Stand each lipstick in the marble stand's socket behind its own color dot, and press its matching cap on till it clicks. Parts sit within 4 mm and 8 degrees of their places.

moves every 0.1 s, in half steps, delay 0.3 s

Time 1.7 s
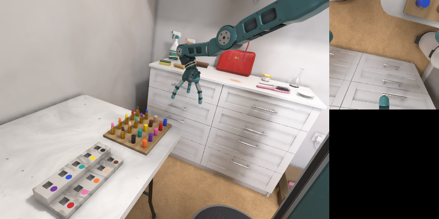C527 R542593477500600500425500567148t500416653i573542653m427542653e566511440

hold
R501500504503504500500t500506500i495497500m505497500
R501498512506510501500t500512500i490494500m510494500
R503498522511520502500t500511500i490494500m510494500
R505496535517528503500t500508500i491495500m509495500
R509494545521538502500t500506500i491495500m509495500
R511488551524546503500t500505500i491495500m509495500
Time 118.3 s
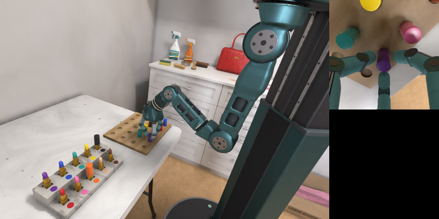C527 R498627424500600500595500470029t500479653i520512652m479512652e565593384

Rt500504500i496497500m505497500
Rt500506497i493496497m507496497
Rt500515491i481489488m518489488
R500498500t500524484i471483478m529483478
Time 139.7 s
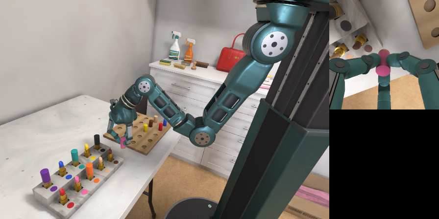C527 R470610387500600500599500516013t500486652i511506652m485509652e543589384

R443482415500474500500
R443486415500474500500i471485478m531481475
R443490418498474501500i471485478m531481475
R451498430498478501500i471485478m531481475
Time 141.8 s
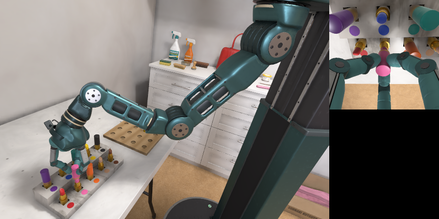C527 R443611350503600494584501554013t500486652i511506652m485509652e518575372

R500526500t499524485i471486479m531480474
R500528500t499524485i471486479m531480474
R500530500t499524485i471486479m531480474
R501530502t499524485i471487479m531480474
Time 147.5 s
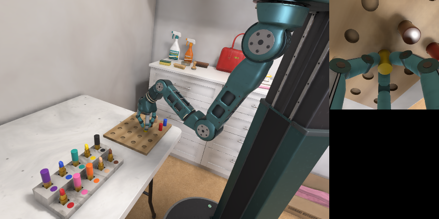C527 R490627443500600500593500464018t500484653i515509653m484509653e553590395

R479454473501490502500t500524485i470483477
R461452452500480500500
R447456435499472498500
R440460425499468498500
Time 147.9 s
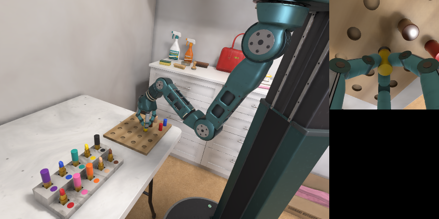C527 R490624443500600500593500464014t500487651i513508651m485508651e552590396

R438464422500466500500
R438466422498466501500
R438466419498466501500
R438466419498466501500
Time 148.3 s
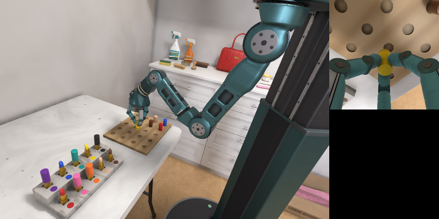C527 R481615432500600500598500479014t500487651i513508651m485508651e545588396

R437466420500466500500
R437466420499466498500
R437466420498466501500
R439466420498466501500
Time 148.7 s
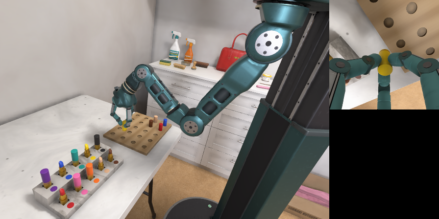C527 R466607413500600500600500508014t500487651i513508651m485508651e535585394

R439470420498466501500
R440478425498468501500
R449494434498472501500
R460510450500478500500
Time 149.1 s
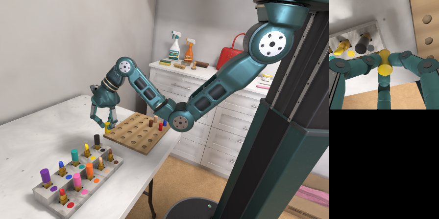C527 R452600395500600500594500533014t500487651i513508651m485508651e523578390

R477520470500488500500
R491522487
R499516498
R501506502500500503500
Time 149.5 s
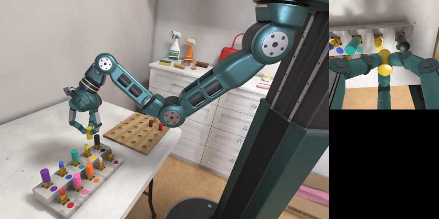C527 R441598381501600500585499552014t500487651i513508651m485508651e513572385

hold
hold
R498502501
R498508501
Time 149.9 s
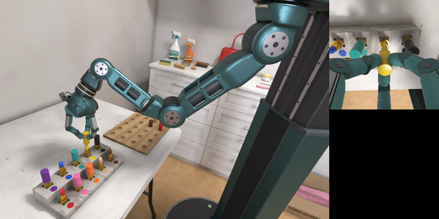C527 R440601379500600500584499554014t500487651i513508651m485508651e514572384

R500518500
R500526500
R500528500
R500528500
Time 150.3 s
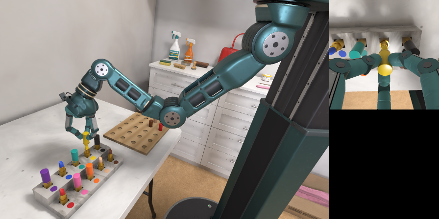C527 R440602380500600500584500554014t500487651i513508651m485508651e514573384

R500526500
R500526500
R500528500
R500532500
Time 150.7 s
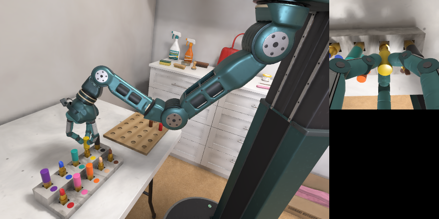C527 R440608380500600500584500554014t500487651i513508651m485508651e516574384

R502530499
R504536499
R503538500
hold
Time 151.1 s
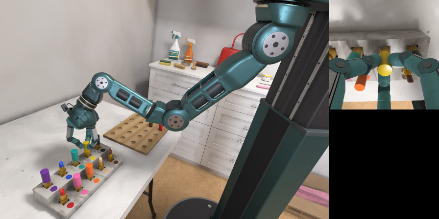C527 R439612380499600500584501554013t500487651i513508651m486508651e517575384

hold
hold
R503518500t500518490i477487485m523487486
R503506500t500506497i491495496m508495496
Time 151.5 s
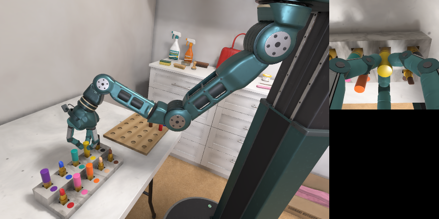C527 R439613379497600500584502554013t500487651i513508651m486508650e518575384

R502504499t500499500i499500500m500500501
Rt500499500i501500500m499500500
R503504500t500499500i501501500m499500500
R503500500t500498499i501501499m499501499
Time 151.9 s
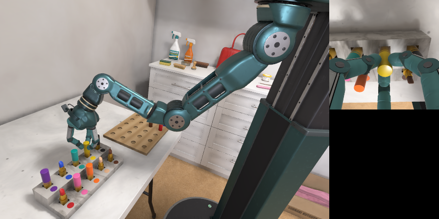C527 R439613380499600500584501554014t500486651i514508651m485509651e517575384

R500490500t500493500i505503500m495503500
R500480500t500487500i510506500m489506500
R505464507500502500500t500489501i509505501m491505501
R516452516500506500500t500494501m496502501
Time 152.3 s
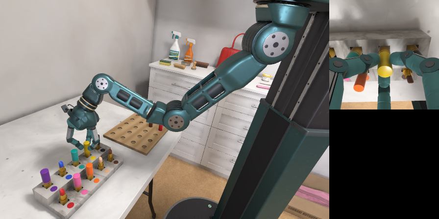C527 R440613379500600500584500554019t500484651i516509652m483510651e518575384

R535458536500514500500
R556474556499522498500
R568494569499526498500
R573506573499528498500
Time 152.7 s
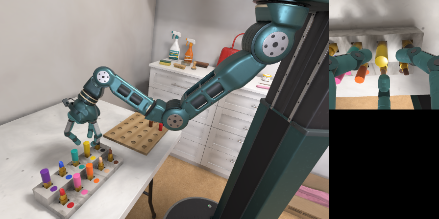C527 R441606381499600500585500552041t500471652i525514652m474515652e517575385

R573514573502528499500
R573516573502528499500
R573518573500528497500
R574516575500528497500
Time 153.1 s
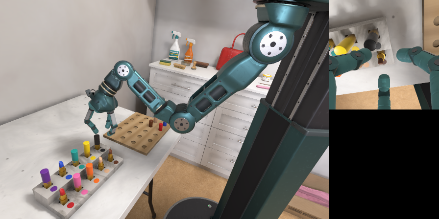C527 R455603395499600499593501535041t500471652i525515652m475515652e526581390

R574516575502528499500
R573516573500528500500
R573518573500530500500
R573518573502530499500
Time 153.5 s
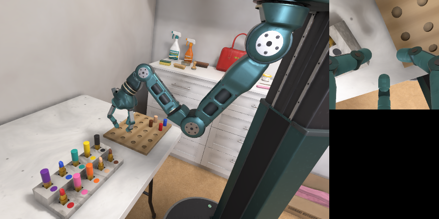C527 R469606409500600500598500518041t500471652i525515652m475515652e539586393

R573516573502528499500
R572516574502528499500
R571518573502528499500
R570522568500526497500
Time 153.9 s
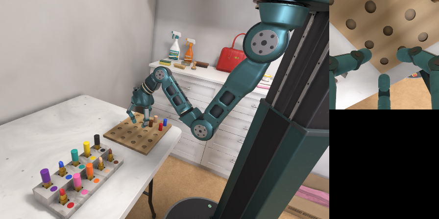C527 R485610425499600499600501496041t500471652i525515652m475515652e550590394

R560526558500522497500
R546526548502518499500
R528526529502512499500
R515522514500506500500
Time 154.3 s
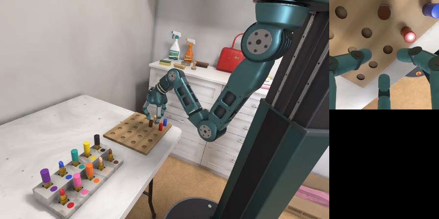C527 R500614440499600500597500475041t500471652i525515652m475515652e557591395

R506514505
hold
hold
hold
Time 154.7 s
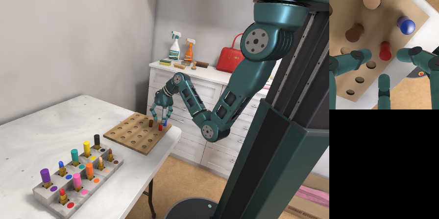C527 R509620449500600499593500464041t500471652i525515652m475515652e560591395

R499516498t500505500i496498500m503498500
R499532498
R499534498t500505500i496498500m503498500
R500526500t500505500i496498500m503498500
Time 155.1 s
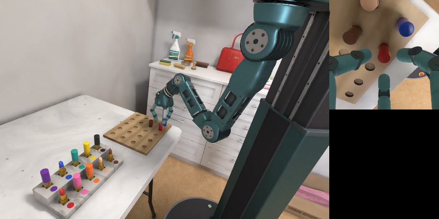C527 R509621450500600500593500464041t500471652i525515652m475514652e560591395

R500514500t500505500i496498500m503498500
Rt500505500i496498500m503498500
Rt500505500i496498500m503498500
Rt500505500i496498500m503498500
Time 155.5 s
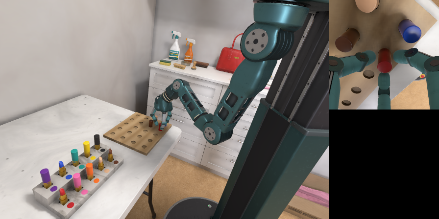C527 R509627449500600499593500464030t500478653i520512652m479512652e561592393

Rt500505500i496498500m503498500
Rt500503500i496498500m503498500
Rt500499500i500500499m504498501
R500498500t500506498i493496497m505497498
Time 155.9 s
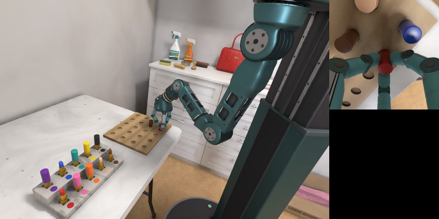C527 R509627449500600500593500464020t500484653i516509653m483510652e561592392

R500482500t500516492i481489489m517490490
R497464495t500521488i475486484m522487484
R482454474502494499500t500519489m521488485
R466454448502486499500t500517490m520488486
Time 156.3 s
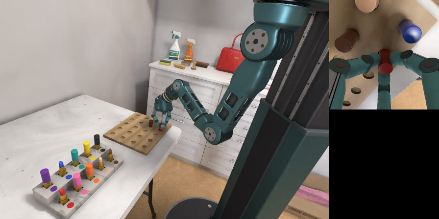C527 R509627449500600499593500464016t500486653i515509652m485509653e561592392

R453464426500480500500m520489487
R446476413498478501500
R443484408497478500500t500519489i473484481m523487485
R441486409500478500500t500521487i470482478m526486482
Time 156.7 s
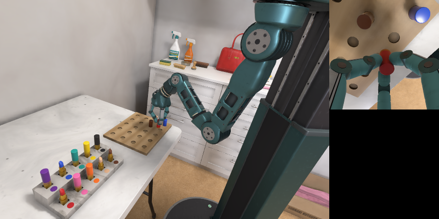C527 R504617442500600501595500470014t500488652i515509652m486508651e559592393

R441488409500478500500t500524485i468481475m528484479
R443488408498478501500t500521487i470482478m526486482
R443488408498476501500t500522486i469482476m527485480
R441488409498476501500t500523486i468481475m529484479
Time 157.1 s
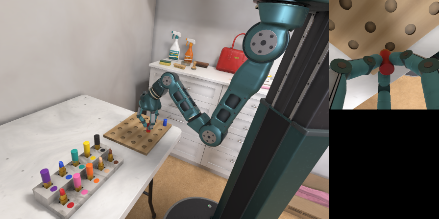C527 R492614422500600501599500486013t500488651i515509652m486508651e556592390

R442488411498478501500m529485479
R442488411498478501500m529485479
R441488409498478501500t500521488i470482478m526486482
R441488409498476501500t500516492i476486484m520490488
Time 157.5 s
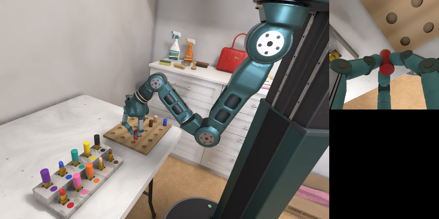C527 R479611403500600501600500504013t500488651i515509652m486508651e550591387

R441488409500476500500t500517490i474485482m522489486
R441488409500478500500t500520488i471483479m525487483
R441488409498478501500t500522486i469482476m528486480
R444488410498478501500t500523485i467481474m529485479
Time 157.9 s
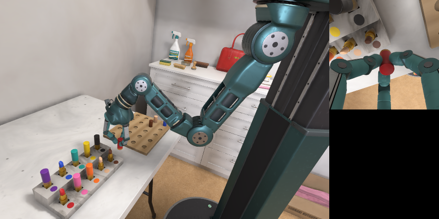C527 R467609383500600501598500521014t500488652i515509652m486508651e540588383

R444488410498478501500m529485479
R441488409498476501500m529485479
R441490409498476501500m529485479
R445494414498478501500m529486479
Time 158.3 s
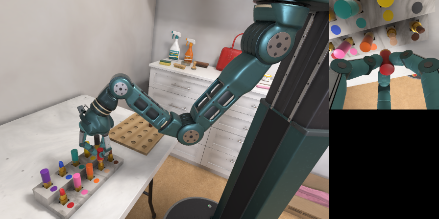C527 R454606363500600501593499537013t500489651i515509652m486508651e529583376

R452502424498482501500t501522486m529486479
R462510439498486501500t501522486m529486479
R478518464498490501500t501522486m529486479
R490520485t501522486m529486479
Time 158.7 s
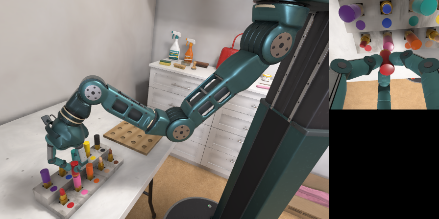C527 R443605346500600501586499550013t500489651i515509652m486508651e517574368

R498514497t501520488i470482477m527488482
R500506500t501515492i475486484m521491488
Rt501515492m521491488
Rt501515491i475486483m522491487
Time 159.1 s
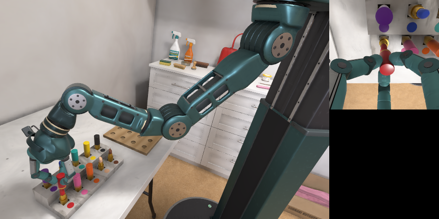C527 R438608337500600500582500557013t500489651i515509652m486508651e513570364

R500500500501500502500t501516491m522491487
R497502500506500501500t501516491m522492487
R497504495508500501500t501516491m522492487
R497506495t501516491m522492487
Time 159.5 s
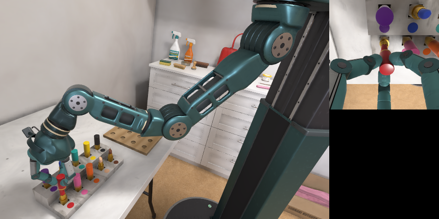C527 R438609337500600500582500557014t500488652i515509652m486508651e513570364

R498508497503500500500t501516491m522492487
R500514500t501516491m522492487
R501522502t501516491m522492487
R501528502t501516491m522492487
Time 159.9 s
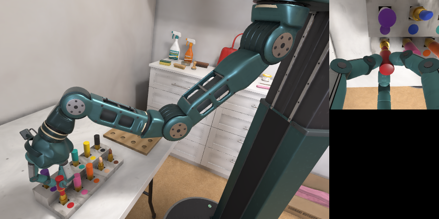C527 R437610337499600504582499557014t500488652i515509652m486508651e513569363

R500528500t501516491m522492487
R500526500t501516492m522492488
R500526500t501516492i475485483m522492488
R500528500t501516492m522492488
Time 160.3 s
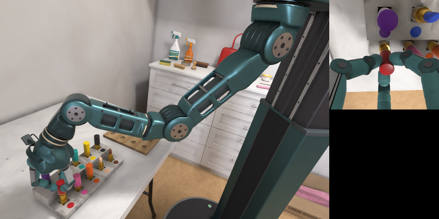C527 R437615337499600504582498557014t500488652i515509652m486508651e514570363

R500530500t501516491m522492487
R501532502t501517490i473484481m524492486
R504538502t501519489i470483479m526490484
R504536502t500522486i470482478m527484481
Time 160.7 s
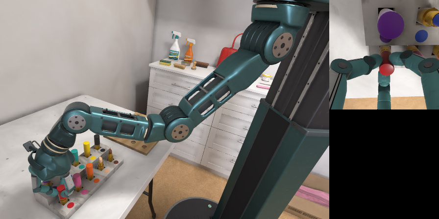C527 R437620336499600504582499557014t500488652i515509652m486508651e515571363

R504534502t500522486i468482476m529484479
hold
hold
R505516504t500516491i474485484m522487486
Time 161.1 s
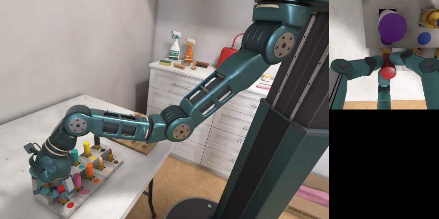C527 R437621336498600504582500557012t500490650i515509652m486508650e515571363

R504506502t500506497i490494496m508495496
R503506500t500499500i499500500m500500501
R504506502t500499500i501500500m499500500
R504504502t500498500i501501500m499500500
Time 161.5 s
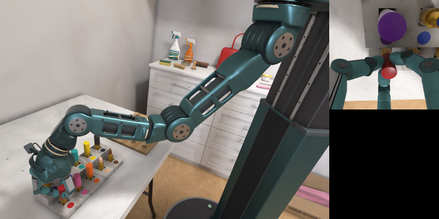C527 R437621336498600504582499557013t500491650i516509652m486508650e515571363

R501500502i501501499m499501499
R500492500t500492500i504502499m495503500
R501480502t500483501i509505499m488507501
R504462509494502499500i507504500m490506501
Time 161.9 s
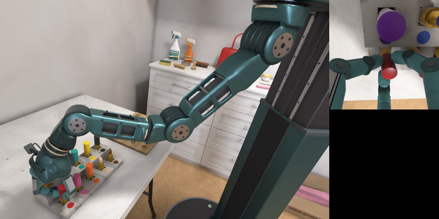C527 R437621337499600504582498557017t500489650i518510653m484509651e515571363

R511450522492504499500t500491501i504502500m495503501
R523454547494510499500t500497501m500500501
R534466574497518500500
R542480588499522498500
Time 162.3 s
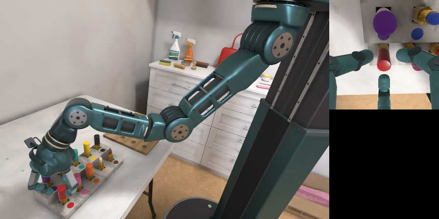C527 R438616338499600502583499556041t500472651i525515652m474515652e515571364

R545492593502522499500
R547502594502522499500
R547504594502522499500
R547504594500522497500
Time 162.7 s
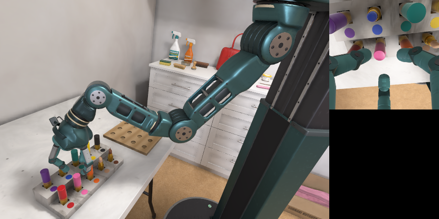C527 R445609354499600500589501545042t500471652i525515652m474515653e520577371

R547504594500522500500
R547504594500522500500
R547504594502522499500
R547504594502522499500
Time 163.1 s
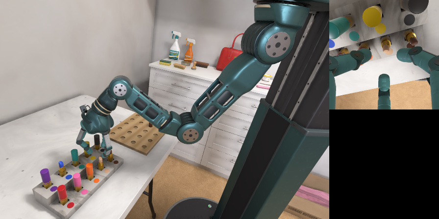C527 R455610374500600500596500529042t500471652i525515652m475515653e529583379

R547504594502522499500
R547504594502522499500
R547504594502522499500
R547504594500522500500
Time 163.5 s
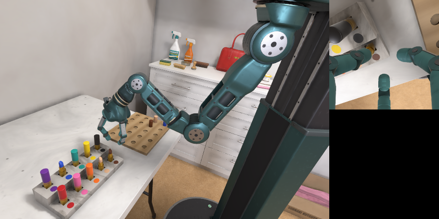C527 R464611392499600500599501515042t500471652i525515652m475515653e538587385

R545504595500522500500
R547504594502522499500
R547504594502522499500
R547504594502522499500
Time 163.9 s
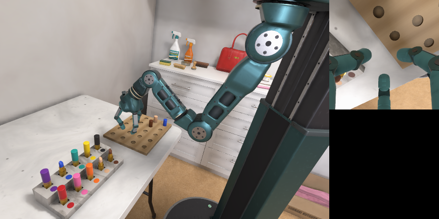C527 R476611415499600500600501496042t500471652i525515652m475515653e544589391

R547504594502522499500
R545508593502522499500
R543512589500522500500
R536522575500518500500
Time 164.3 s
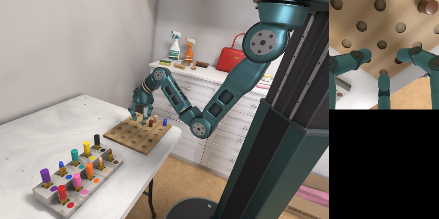C527 R485612433499600500598501482042t500471652i525515652m475515653e548589396

R526530555502514499500
R516530530
R506526513
R502516503
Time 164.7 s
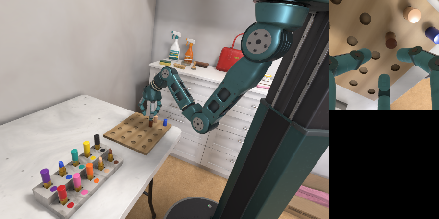C527 R494616453500600499594500466042t500471652i525515652m475515653e550588402

R500504500500502500500
hold
hold
R500518500t500502500i498499500m503498500
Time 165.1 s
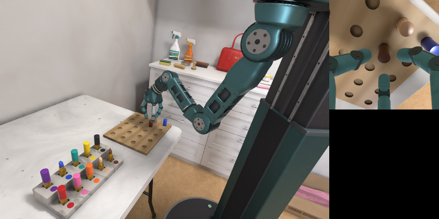C527 R496620456500600500593500464042t500471652i525515652m475515653e551588403

R500534500t500504500i496498500m505497500
R502534499t500504500
R500524500t500504500i496498500m505497499
R500514500t500504500i496498500m505497499
